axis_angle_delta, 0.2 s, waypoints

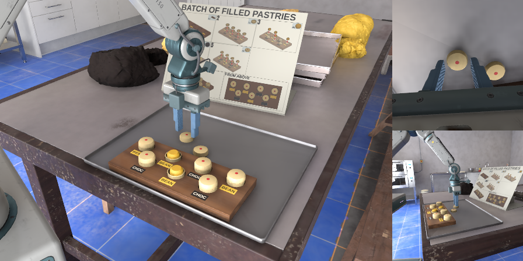R 563 66 35, 0 0 -100, 20 -98 0, 42. Base. Camera 107 -513 477, 55 65 -52, 76 -65 0

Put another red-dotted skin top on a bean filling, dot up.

position: 0.0 0.0 -1.3; rotation: 0.40 -0.75 0.53 0.1
base: 0.0 0.0 0.0
